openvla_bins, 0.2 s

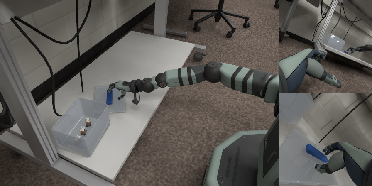R -126 9 1079, -47 54 70, -80 -59 -9, 43, tips 13 13 105, 20 68 106, 5 69 105, -8 34 55. L 38 411 733, 11 -53 84, 96 29 5, 81, tips 13 10 103, 18 -89 104, 3 -89 105, -11 -90 102. Camera 891, 0 -76 -64

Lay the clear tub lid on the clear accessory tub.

130 129 128 128 128 128 193 128 127 128 128 128 128 128 128 128 128 128 128 128 128 128 128 128 128 255 128 128 128 128 128 128 128 128 128 128 128 128
